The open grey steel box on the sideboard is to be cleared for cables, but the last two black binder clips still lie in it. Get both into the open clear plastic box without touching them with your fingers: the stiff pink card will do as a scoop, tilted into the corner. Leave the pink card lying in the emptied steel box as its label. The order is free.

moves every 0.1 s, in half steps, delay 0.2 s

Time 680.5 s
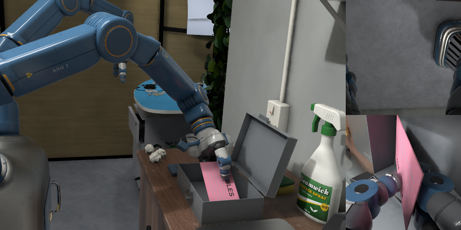C515 R537594460535571439478569569000t500489616i515509620m485509620e468513452 L452560618500600500524500403115t500572616i515429617m485429617e411493553

R501506496
hold
hold
R500498500
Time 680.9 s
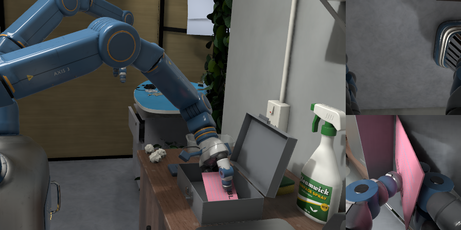C515 R538598457534572439479569569000t500489616i515509620m485509620e470515451 L452560618500600500524500403115t500572616i515429617m485429617e411493553

hold
R500498500
hold
hold
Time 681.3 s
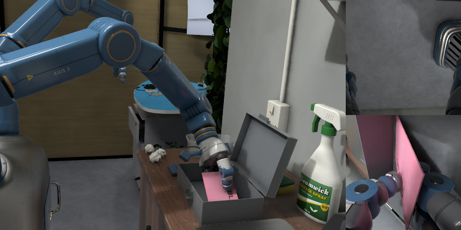C515 R538598457534572439479569569000t500489616i515509620m485509620e470515450 L452560618500600500524500403115t500572616i515429617m485429617e411493553

R500496500
R498496501503500501500t500504497i500498499m500496498
R498496501t500501499i500499500m500499499
R498494501504500501500t500499500i500501500m500501500
